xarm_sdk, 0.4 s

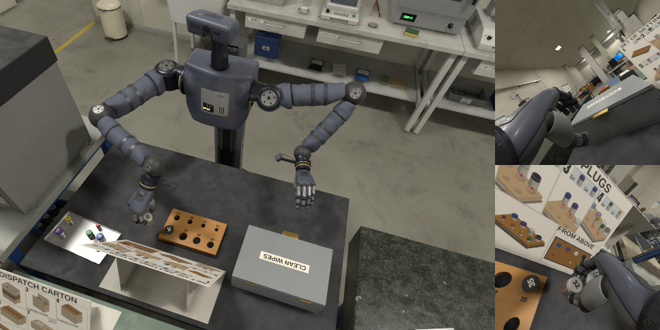R 608 -106 915, 0 0 -100, 97 -26 0, 24, tips 15 25 124, 24 64 126, 6 62 125, -10 43 56, -22 42 51. L 397 439 957, 70 15 -70, -68 -15 -72, 50, tips 15 -15 124, 21 -79 126, 4 -79 125, -12 -80 122, -27 -82 110. Base. Camera 1116 363 2005, -62 -12 -77, -27 96 6
right.set_servo_cartesian([607.9, -106.2, 915.0, -180.0, 0.0, 75.0])
right.set_gripper_position(209)
right.move_thumb(14.7, 24.6, 124.2)
right.move_index(23.9, 63.9, 125.8)
right.move_middle(6.1, 62.4, 125.1)
right.move_ring(-10.4, 43.3, 56.0)
right.move_little(-21.9, 41.6, 50.9)
left.set_servo_cartesian([397.1, 439.4, 957.2, -134.1, -0.1, -78.0])
left.set_gripper_position(439)
left.move_thumb(14.6, -14.5, 124.3)
left.move_index(21.1, -79.3, 125.7)
left.move_middle(4.3, -78.9, 125.3)
left.move_ring(-12.4, -80.0, 121.8)
left.move_little(-27.4, -82.1, 109.6)
base.move(0.0, 0.0, 0.0)

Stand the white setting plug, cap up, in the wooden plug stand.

right.set_servo_cartesian([605.8, -27.1, 913.7, -180.2, -0.3, 78.5])
right.set_gripper_position(80)
right.move_thumb(17.6, 50.4, 116.1)
right.move_index(21.5, 49.9, 121.3)
right.move_middle(5.8, 50.7, 120.1)
right.move_ring(-10.6, 43.6, 55.9)
right.move_little(-21.5, 41.6, 50.9)
left.set_servo_cartesian([396.9, 439.5, 957.2, -134.1, -0.1, -78.0])
left.set_gripper_position(438)
left.move_thumb(14.8, -15.1, 124.3)
left.move_index(21.1, -79.4, 125.7)
left.move_middle(4.3, -79.0, 125.3)
left.move_ring(-12.4, -80.2, 121.8)
left.move_little(-27.3, -82.1, 109.6)
